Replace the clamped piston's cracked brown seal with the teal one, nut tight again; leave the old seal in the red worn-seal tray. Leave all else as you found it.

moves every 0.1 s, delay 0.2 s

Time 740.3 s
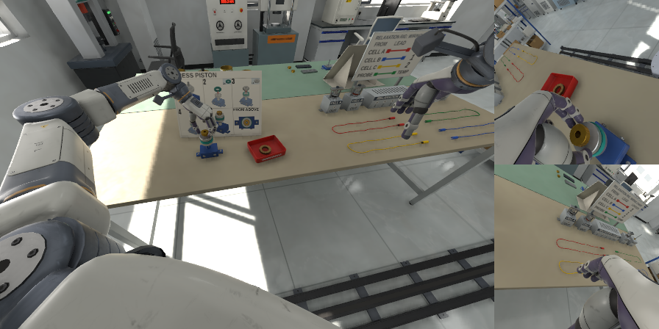C549 R595558340500600500538500593096t515488623i521606624m504606625r487607622l472604602e627552258 L455606391498600500401498515037t515479624i524428625m506427625r490460565l479461559e399553327 E522549

L500499499501452498500
L500499500501456499500
L501500500501458499500
L501500500501458500500e496495494
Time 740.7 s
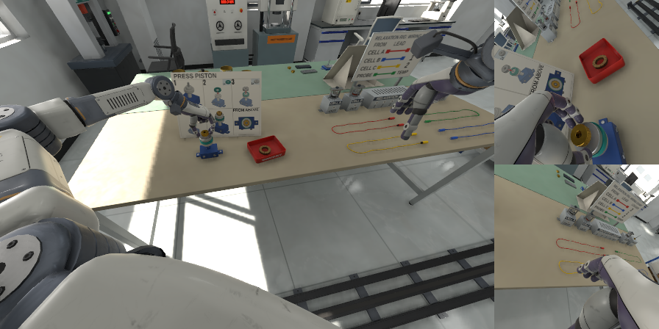C549 R595559340500600500538500593096t515488623i521606624m504606625r487607622l472604602e627552258 L454606391499600500416499446037t515479624i524428625m506427625r490460566l479461560e385551316 E522549

L501500500500458500500
L501499500500458500500
L501500500501456500500
L500500501501450500500
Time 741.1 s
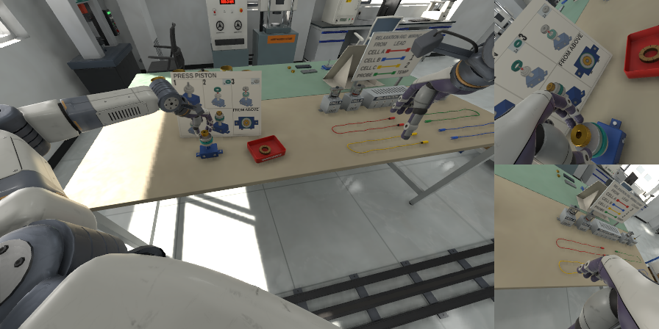C549 R595559340500600500538500593096t515488623i521606624m504606625r487607622l472604602e627552258 L455606390500600500459499409037t515479624i524428625m506427625r490460566l479461560e383550313 E522549

L500500501500444500500
L500500501500442500500e537494533
L501501500500441501500
L500500500500440501500
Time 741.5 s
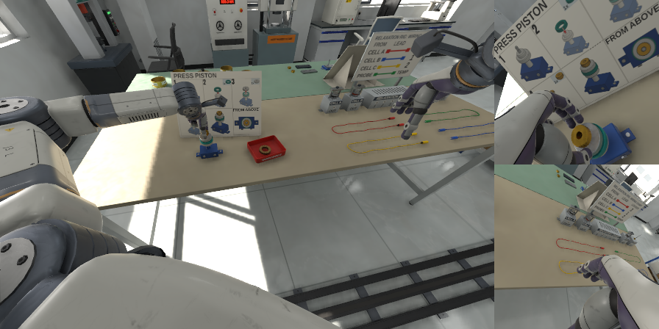C549 R595559340500600500538500593096t515488623i521606624m504606625r487607622l472604602e627552258 L455606391501600500529500404037t515479624i524428625m506427625r490460566l479461560e390549320 E522549

L500500500499440501500t500495500i500504500m500505500
L500501500499440500500e548495526
L501502499498440500500i500504500m500505500e549483522
L501499499499440500500t499500500i500501500m500501500e546479517
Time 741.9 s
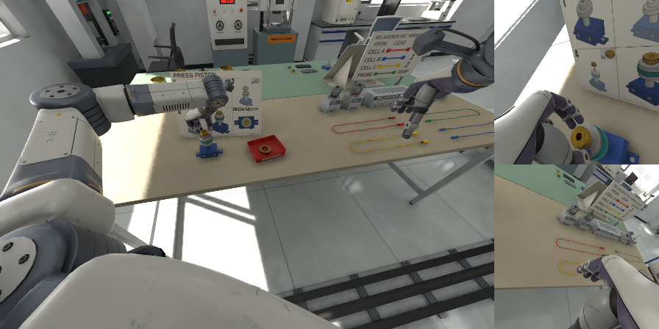C549 R595558340500600500538500593096t515488623i521606624m504606625r487607622l472604602e626552258 L454606391500600501590500457033t515477624i524430625m506429625r490460566l479461560e406548332 E522549

L500498499499454501500t501487497i499505499m500505498r500500499l500500499
L500499500499496501500t503472491i498512497m500513495r500500497l501500497
L499501500499536500500t504465486i498517495m499517493e480492492
L499500500500555500500t504469487i498515495r500500497l501499497
